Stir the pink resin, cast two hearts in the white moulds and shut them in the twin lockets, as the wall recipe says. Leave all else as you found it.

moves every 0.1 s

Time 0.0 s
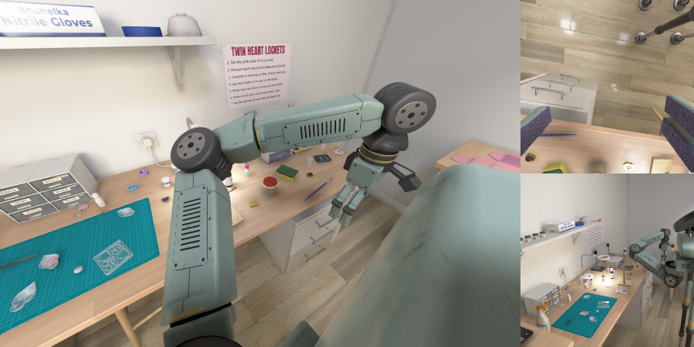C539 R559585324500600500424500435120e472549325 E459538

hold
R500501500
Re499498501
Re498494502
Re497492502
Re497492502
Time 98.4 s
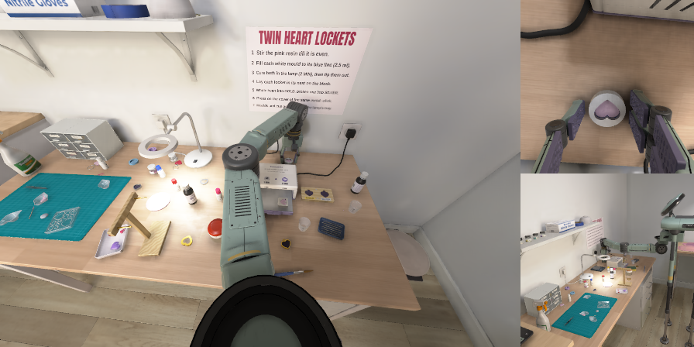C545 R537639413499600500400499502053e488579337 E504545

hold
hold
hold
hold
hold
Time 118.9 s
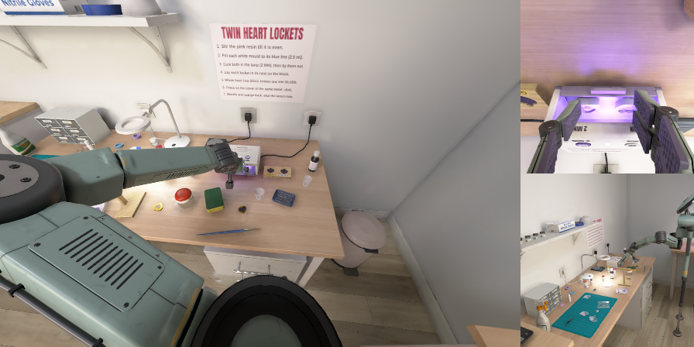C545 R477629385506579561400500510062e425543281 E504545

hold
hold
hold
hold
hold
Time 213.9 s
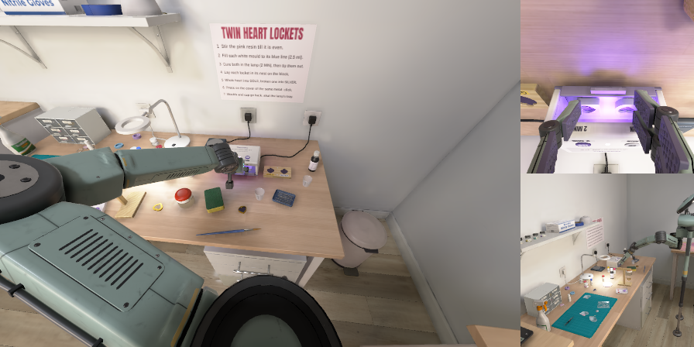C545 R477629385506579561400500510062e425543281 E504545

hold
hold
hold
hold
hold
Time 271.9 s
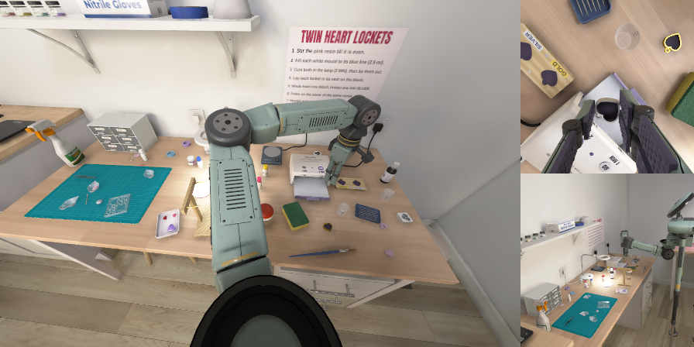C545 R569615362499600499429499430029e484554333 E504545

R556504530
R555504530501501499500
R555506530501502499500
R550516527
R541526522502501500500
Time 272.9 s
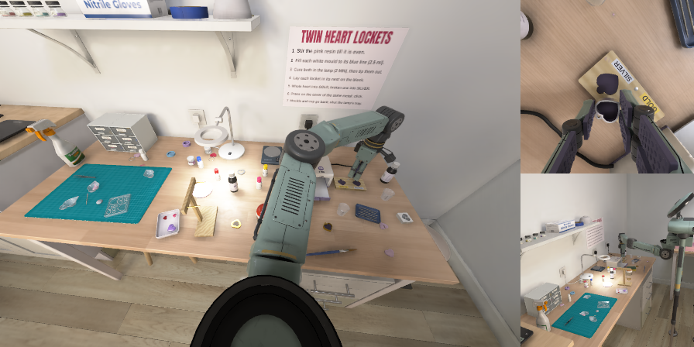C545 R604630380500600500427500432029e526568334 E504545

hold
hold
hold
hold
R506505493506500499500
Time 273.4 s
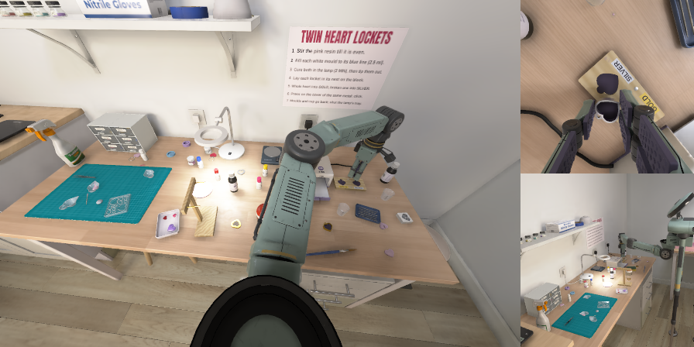C545 R604630380500600501427501432029e526568334 E504545

R512509487511500499500
R511513487510500499500
R507513492506500499500
R503512497
R501507499501500500500
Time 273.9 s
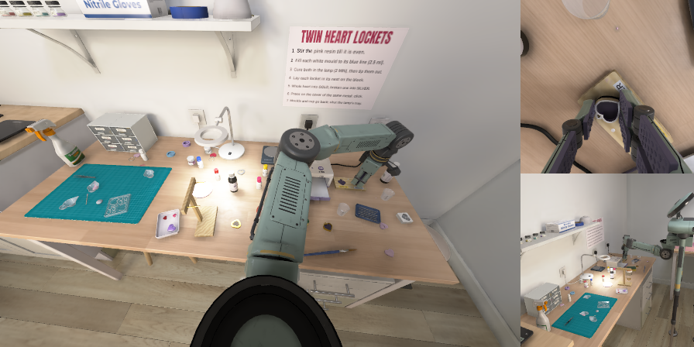C545 R608636375502599514427511433029e523567334 E504545

R500503499
hold
R500502498
R500502498499500500500
R500502499497500500500
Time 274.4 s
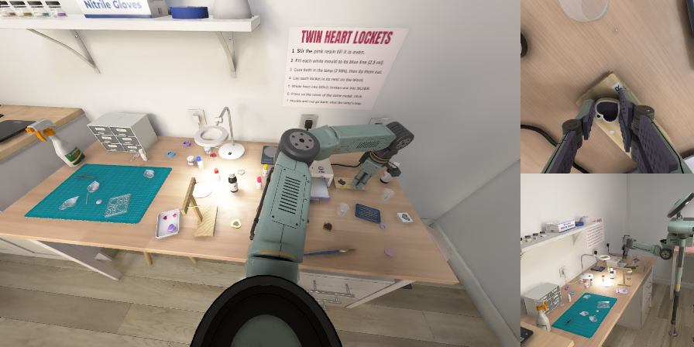C545 R608637375502599513427510433029e522568335 E504545

R500502500494500501500
R500502501493500501500
R500502501493500501500
R500503501494500500500
R500503501496500500500
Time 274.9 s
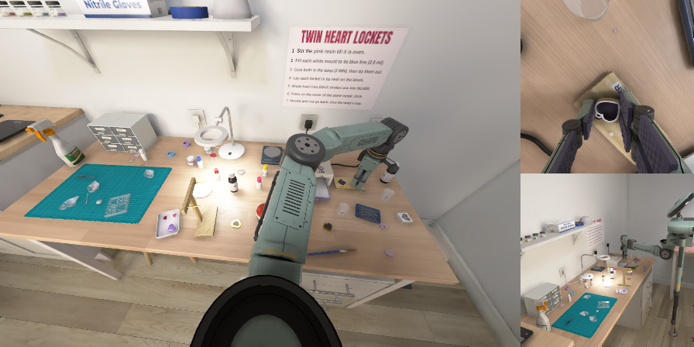C545 R608637375501600502427501432029e526570334 E504545

R500502500498500500500
hold
hold
R500494500
R498486502
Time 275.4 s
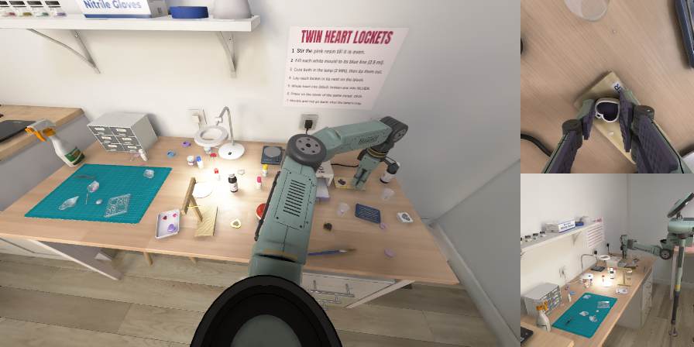C545 R607636375500600500427501432029e527571334 E504545

R492481509
R486483515
R489490512
R495497505
hold
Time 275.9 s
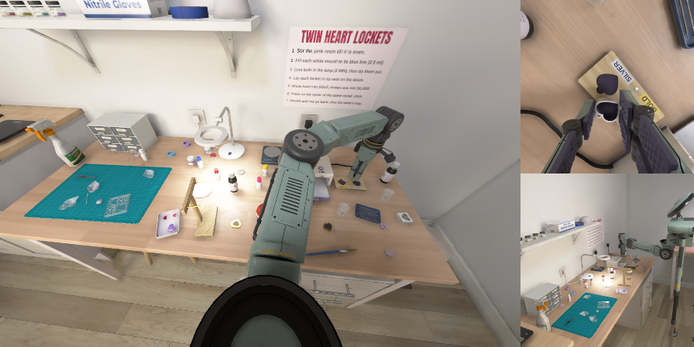C545 R603630380500600500427501432029e525568334 E504545

R500500500
hold
hold
hold
R506504494505500500500
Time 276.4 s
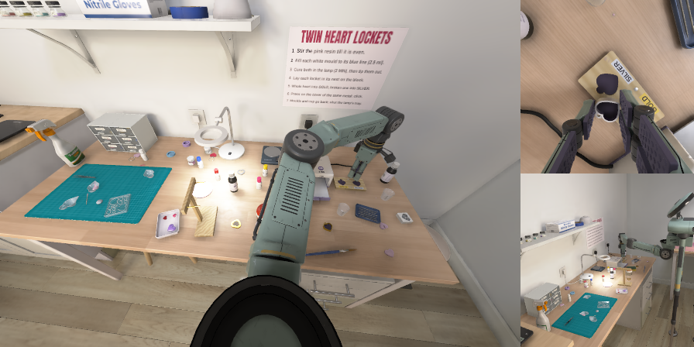C545 R603630380500600501427501432029e525568334 E504545

R512509488511500499500
R512513488511499499500
R508514492507499499500
R503512496
R501507499
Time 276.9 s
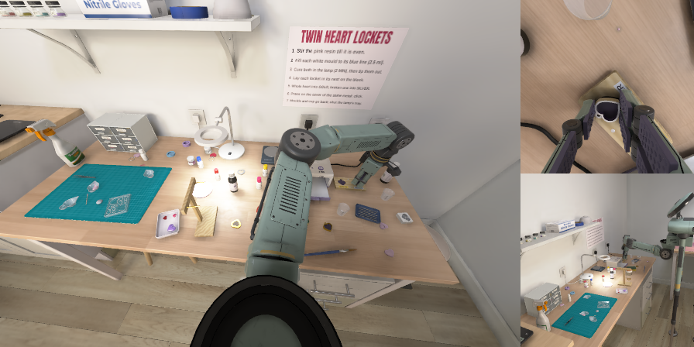C545 R608636375501599514428511432029e523567334 E504545

R500502500
R500502499
R499502498
R499502498
R500502499497500500500
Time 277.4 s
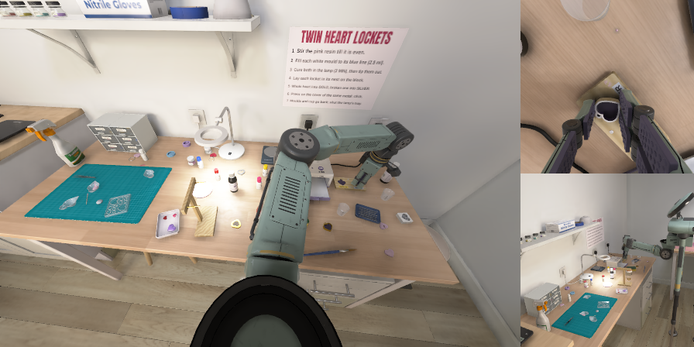C545 R608637374502599514428511432029e522567335 E504545

R500502500494500500500
R500502501493500501500
R500502502494500501500
R501503501494500501500
R501503502495500500500
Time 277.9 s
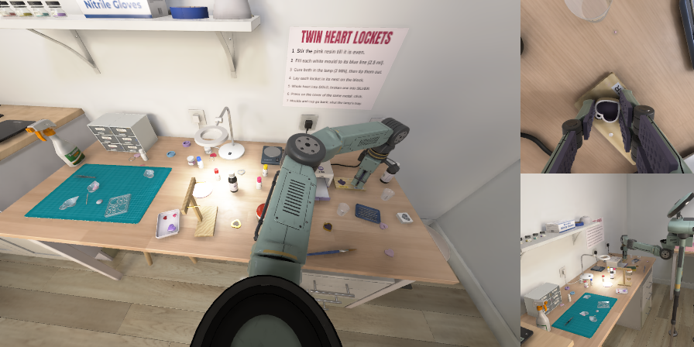C545 R608637375500600502428501431029e527570334 E504545

hold
hold
R500502500
hold
R500501500
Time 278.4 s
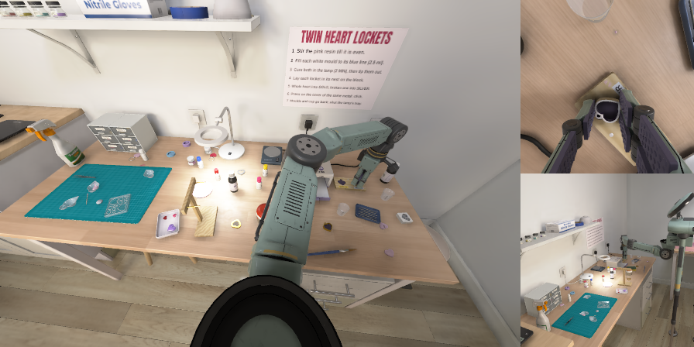C545 R608637375501600501428501431029e527571334 E504545

R500494501
R498486503
R491482509
R486483514
R489491511
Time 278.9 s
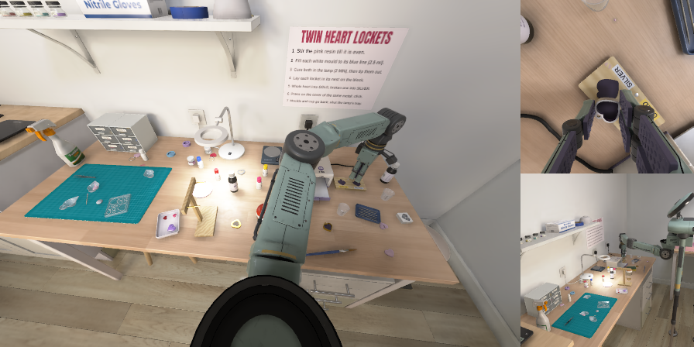C545 R604630379501600501428501431029e526568334 E504545

hold
R500500500
hold
hold
hold
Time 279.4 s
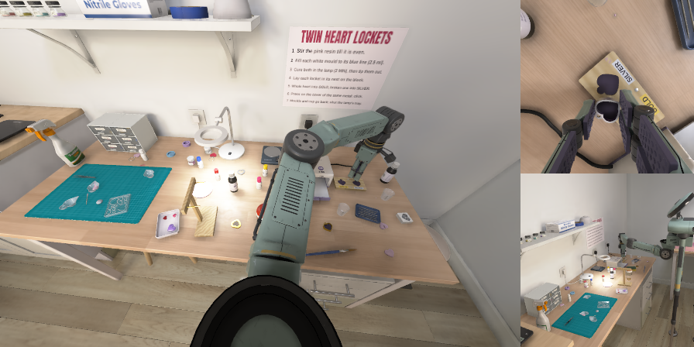C545 R604630380500600501428501431029e525568334 E504545

hold
R506504494506500500500
R511509488511500499500
R511513487510500499500
R507514492506500499500
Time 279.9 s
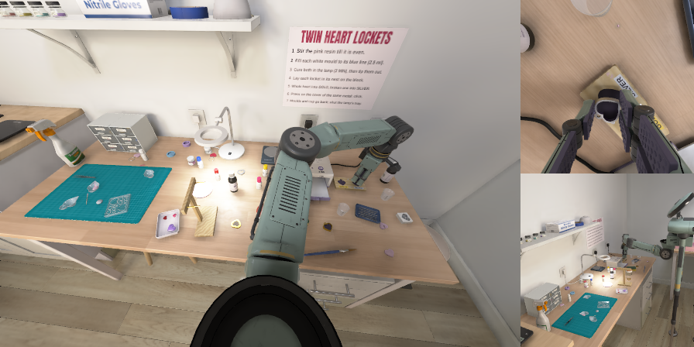C545 R607634376501599513428510432029e523566334 E504545

R503512497503500499500
R501507499
R500502499
R500502498
R500502498
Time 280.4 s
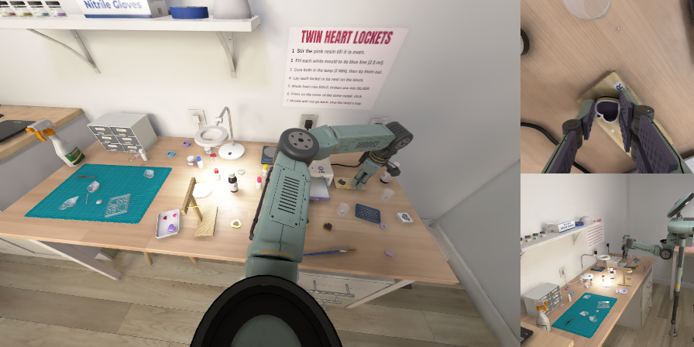C545 R608637375502599514428512432029e522567335 E504545

R500502497
R500502498497500501500
R500502500494500501500
R500503502493500501500
R500502502493500501500
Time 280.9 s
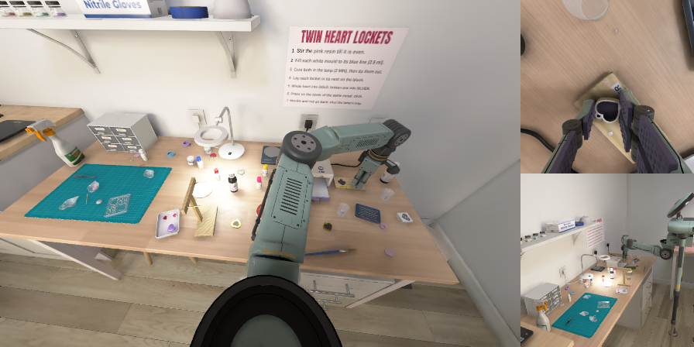C545 R607637375501600506428505431029e524569334 E504545

R500502501494500501500
R501502501496500500500
R500502501
R500502501499500500500
hold
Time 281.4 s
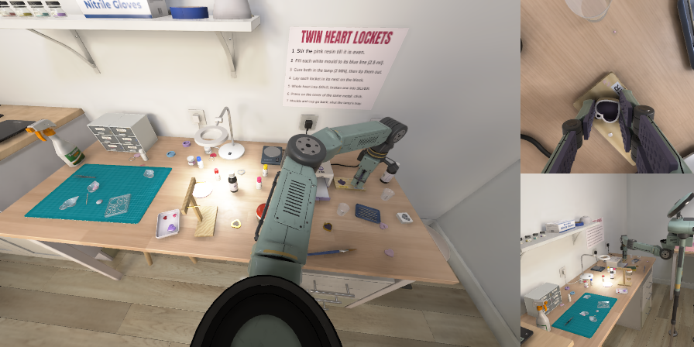C545 R608637375500600500428500431029e527571334 E504545

hold
R500501500
R500500500
R500499501
hold
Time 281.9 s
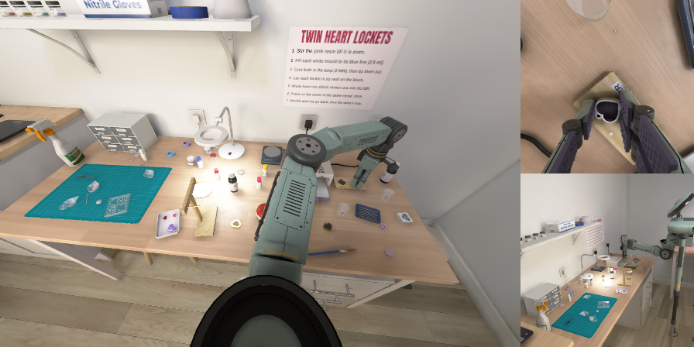C545 R607637375500600500428500431029e527571334 E504545

R500500501
R500502500
R500503500
hold
R500502500
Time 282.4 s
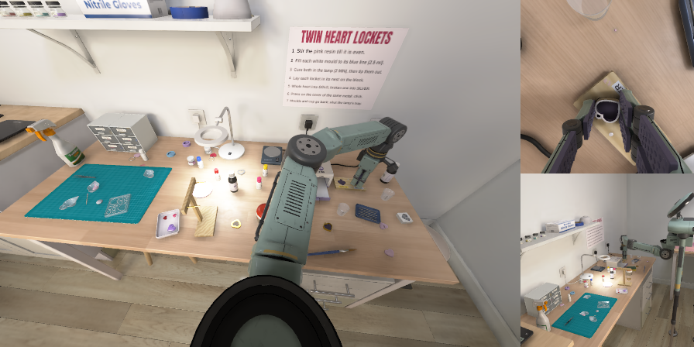C545 R607638375500600500428500431029e527571334 E504545

hold
hold
hold
hold
R500501500
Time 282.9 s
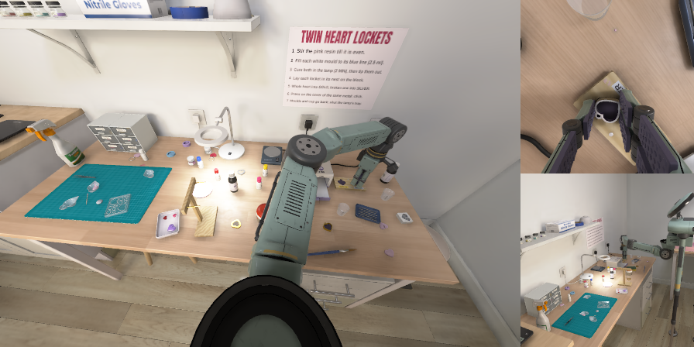C545 R607638375500600500428500431029e527571334 E504545

hold
hold
hold
hold
hold
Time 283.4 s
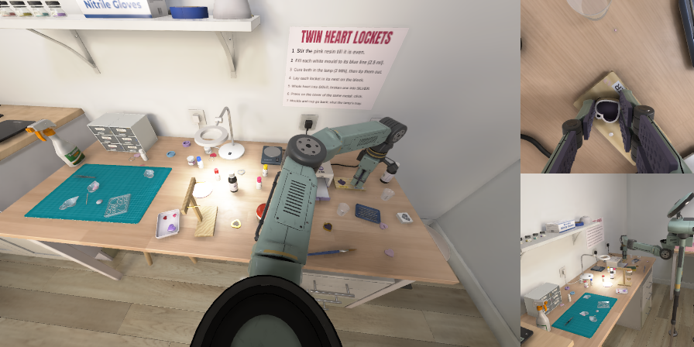C545 R607638375500600500428500431029e527571334 E504545

hold
R501501500
hold
hold
R501502500
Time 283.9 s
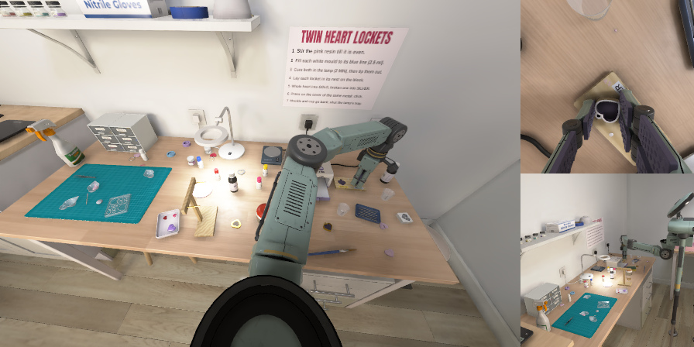C545 R608638375500600500428500431029e527571334 E504545

hold
hold
hold
R500500500500500500500
hold
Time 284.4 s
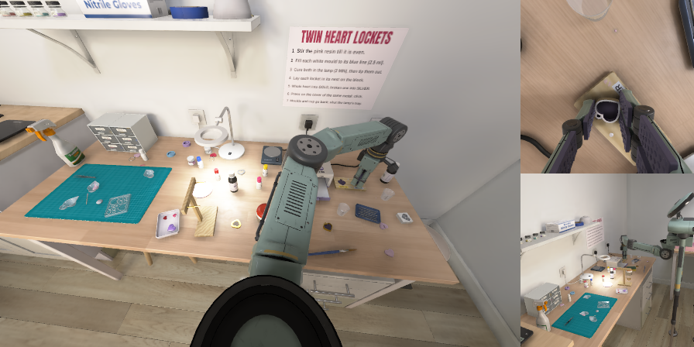C545 R608637375500600500427500431029e528571333 E504545

hold
hold
R500500500500500500510
hold
hold
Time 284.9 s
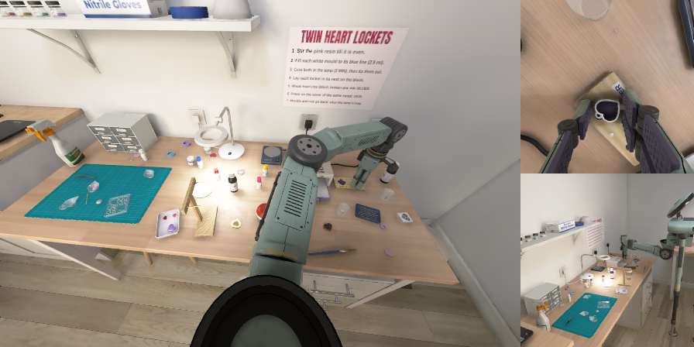C545 R608637375500600500427500431039e528571334 E504545

hold
hold
hold
R498487497500498499506
R493475492500494499500
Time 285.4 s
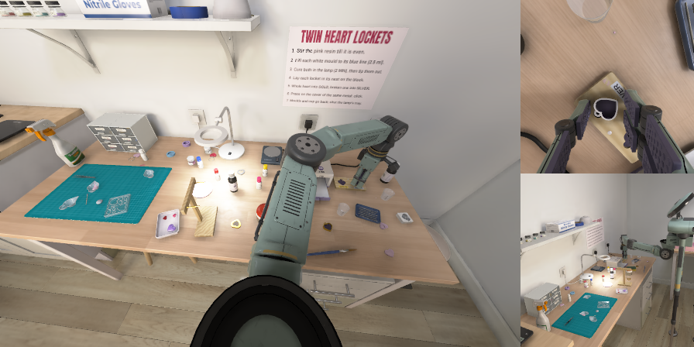C545 R607634374501600500429501430043e527570334 E504545

R480474478501483500500
R467485464500472501500
R460493457499466500500
R457495454499464500500
R458496455499465500500
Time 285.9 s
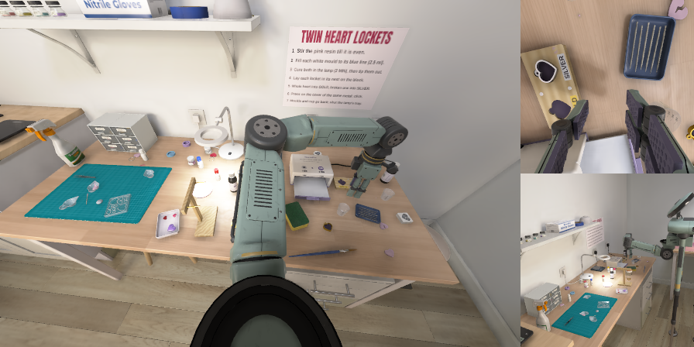C545 R589627355500600502474502403045e503559336 E504545

R458496454498464500500
R457496454498464500500
R458496454498464500500
R459498455498465501500e459491488
R462501459498467501500e463500490
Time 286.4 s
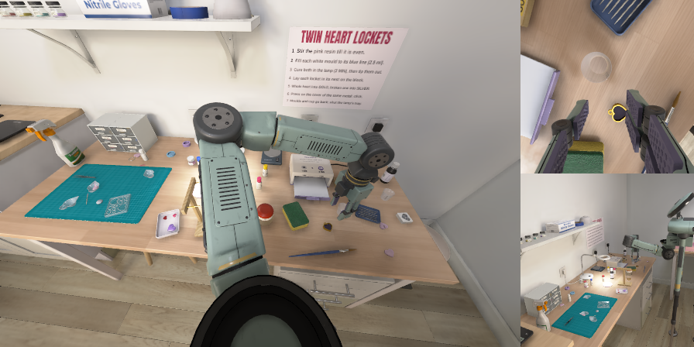C545 R567626331500600501538500407045e479550330 E504545

R474513472499478500500e476506494
R487522486499489500500e490509499
R496518495
hold
R500500500
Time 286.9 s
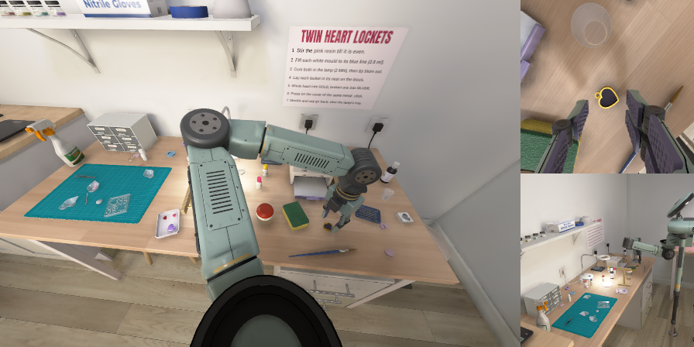C545 R561632326500600500552500414045e472553329 E504545

hold
hold
R500503500500491500495
R500506499500481500500
R499508498500473500500
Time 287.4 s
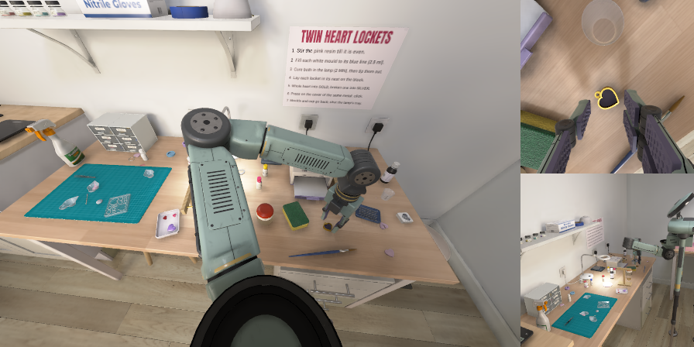C545 R561634326500600500566500425040e473552329 E504545

R499510498500469500500
R499514498500474500500
R500516499500484500500
R500510500500493500500
R500503500
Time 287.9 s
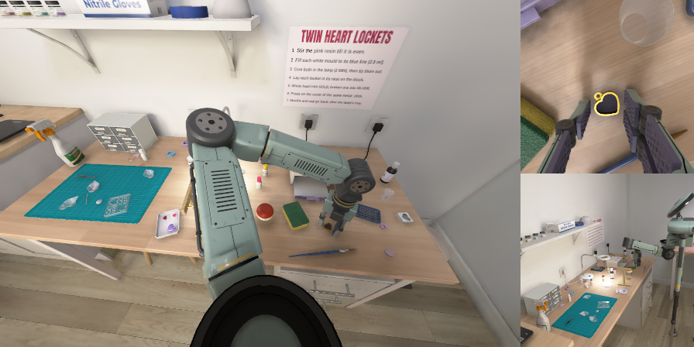C545 R561639325500600500587500450040e474552330 E504545

hold
hold
hold
R500500500500500500487
hold
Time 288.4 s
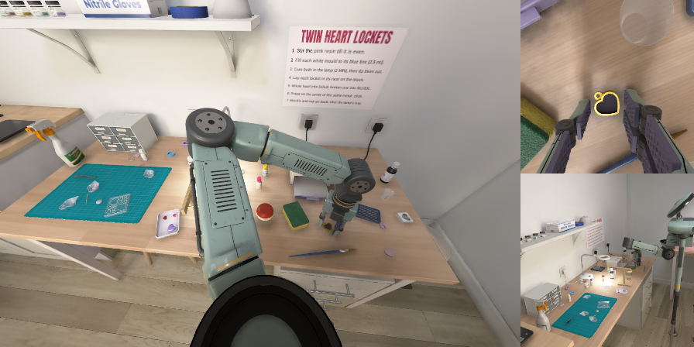C545 R561639325500600500587500450039e474553330 E504545

hold
hold
hold
R500500500500500500496
hold
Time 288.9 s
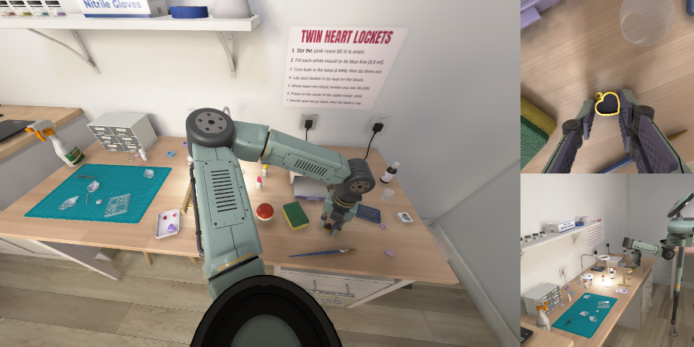C545 R561639325500600500587500450029e474553330 E504545

hold
hold
hold
R500486500500501500500
R502472502500502500500
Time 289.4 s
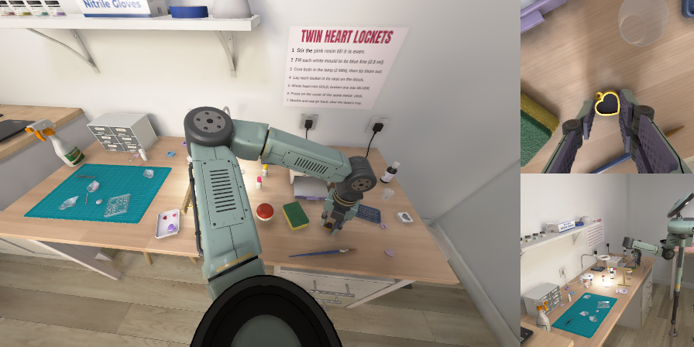C545 R561636325500600500586500449029e474552329 E504545

R512462509500505500500e505490499
R523463518500508500500e515506507
R534475528500511501500e529516514
R539491535500512501500
R539499543500513500500
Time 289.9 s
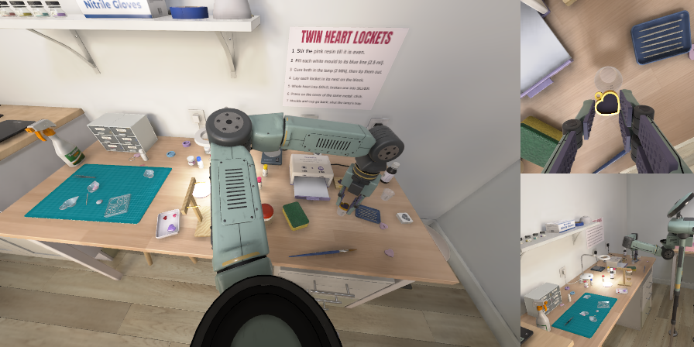C545 R576623338499600499576500435029e484554333 E504545

R533501548501513499500
R523501554501513499500
R513501556501512500500
R506502558501512500500
R503505554501511499500
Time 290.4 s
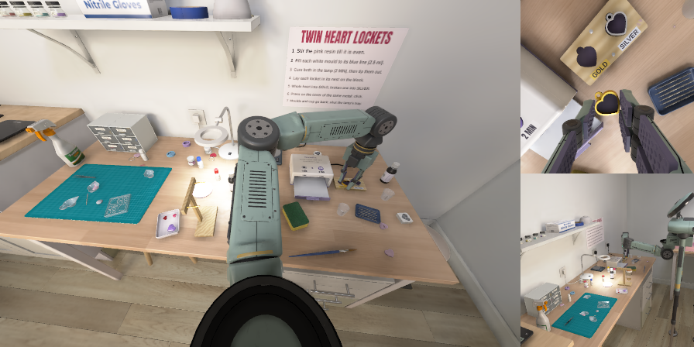C545 R585624366500600498560499420029e499560336 E504545

R501514537502508500500
R500521520502504500500
R500517506
hold
hold
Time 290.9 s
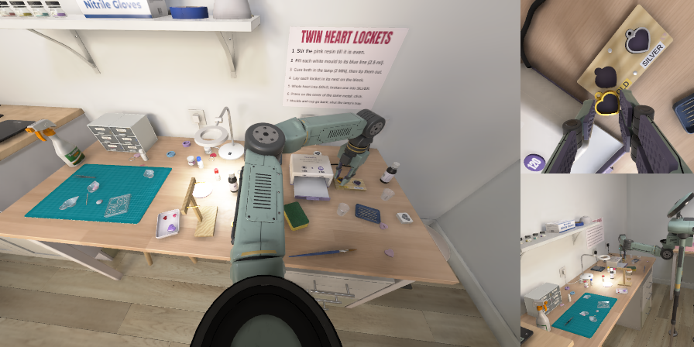C545 R585630373500600500555500417029e503565337 E504545

hold
hold
hold
hold
R507504506506500499500
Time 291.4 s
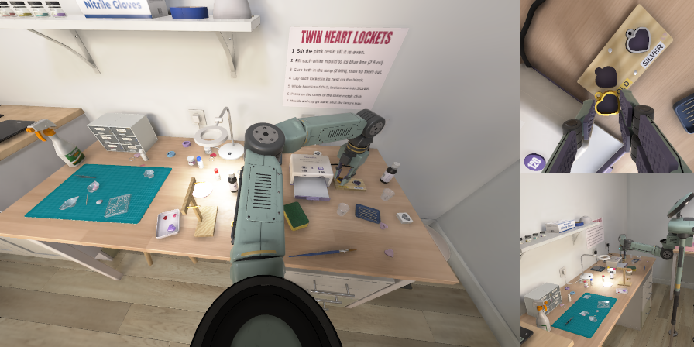C545 R585630374500600501556501417029e503565337 E504545

R514509511511500499500
R514513509510500499500
R509514506507500499500
R503511503
R501507500501500500500
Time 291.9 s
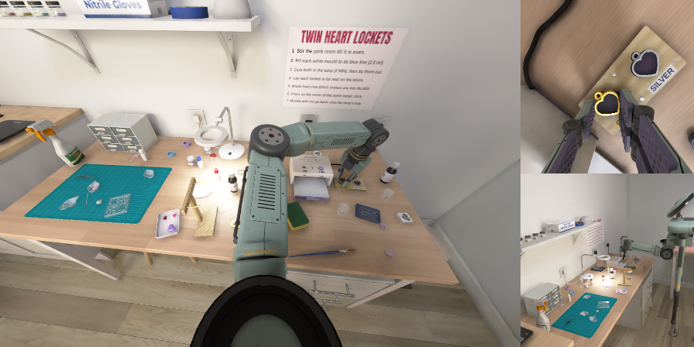C545 R590636377502599514556510418029e505566337 E504545

hold
R500501498
R500500498
R500500498
R500501499497500500500
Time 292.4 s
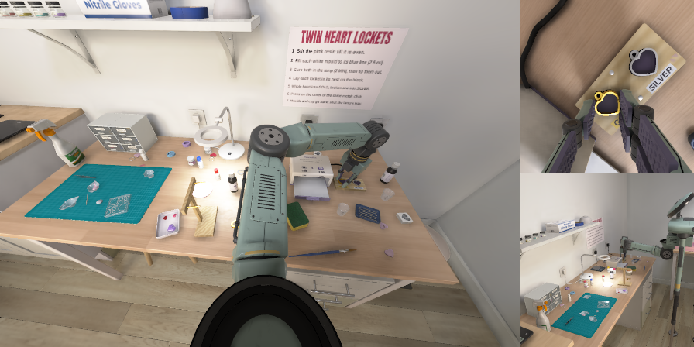C545 R590637376501599514556510418029e505566337 E504545

R500501500494500500500
R500501501493500501500
R500501501493500501500
R500501501494500500500
R501501501496500500500
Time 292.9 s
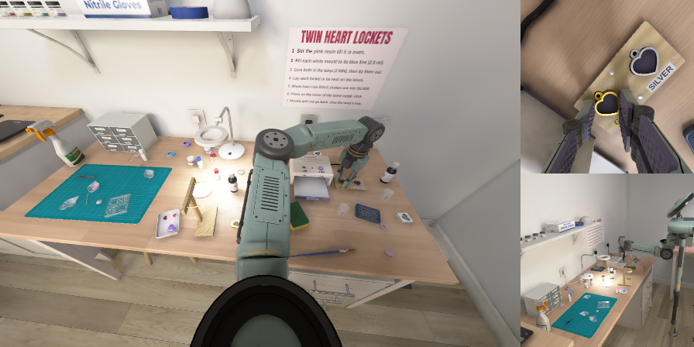C545 R590637377501600501556501417029e508569337 E504545

R501501501498500501500
hold
hold
R500500500500500499510
hold
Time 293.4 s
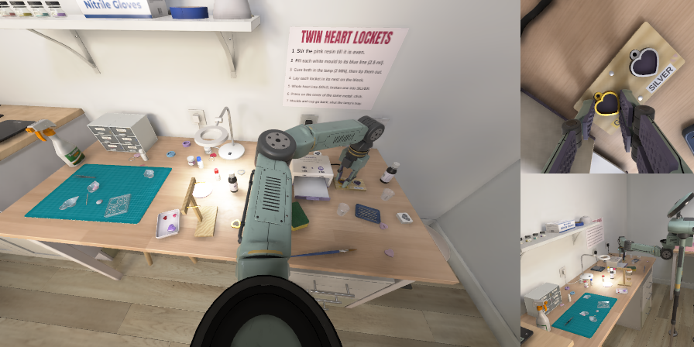C545 R590637377500600500556500417032e510569337 E504545

hold
hold
hold
hold
R501486495500497500500
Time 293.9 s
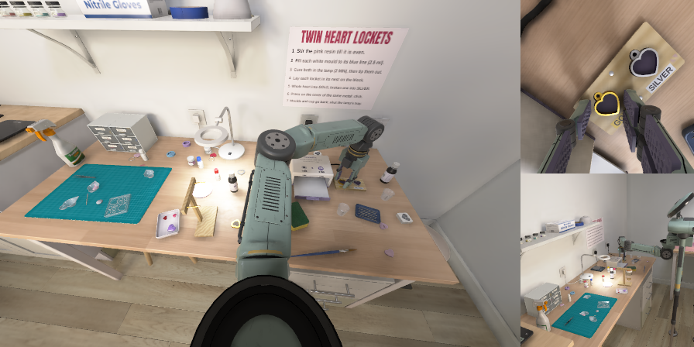C545 R590637377500600500556500417039e509569337 E504545

R503474486500493500500
R507478467500485500500
R510491449500476500500
R512499439499472501500
R513500436499470500500
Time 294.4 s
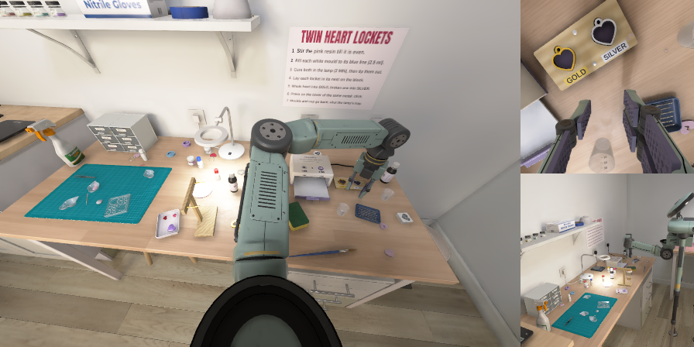C545 R595630354500600500582500443039e506562336 E504545

R513501436499470500500
R513500437499470500500
R514500437499470500500
R514500436499470500500
R513500438499471500500
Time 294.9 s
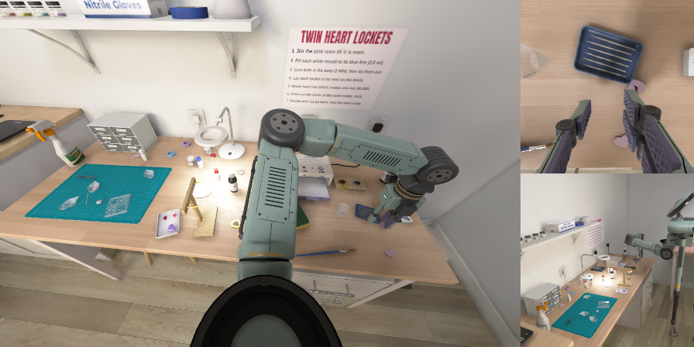C545 R601630321500600501600500493039e512555334 E504545

R512501440499472500500
R510507453499477500500
R506511471499485500500
R503510485499492500500
hold
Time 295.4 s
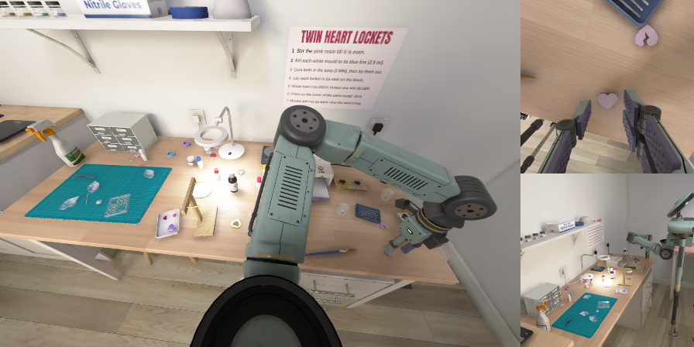C545 R605633303500600500597500522039e521552332 E504545

hold
hold
hold
R500508500
R500515500500499500500
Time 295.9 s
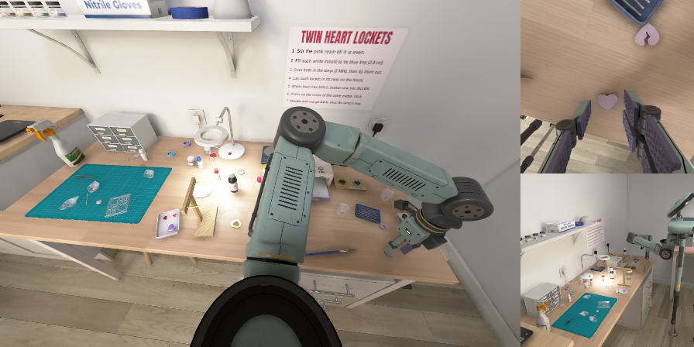C545 R605635303500600500597500522039e521553332 E504545

R500518500
R500516501
R500510501
hold
hold
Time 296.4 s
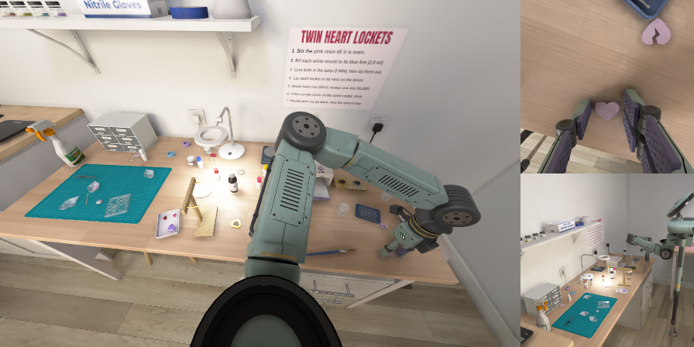C545 R605641304500600500597500523039e522556332 E504545

hold
hold
R500500500500500500486
hold
hold
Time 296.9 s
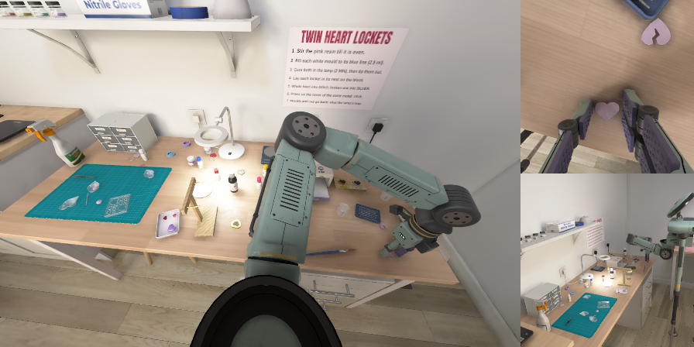C545 R605641304500600500597500523032e522556332 E504545

hold
hold
hold
hold
hold
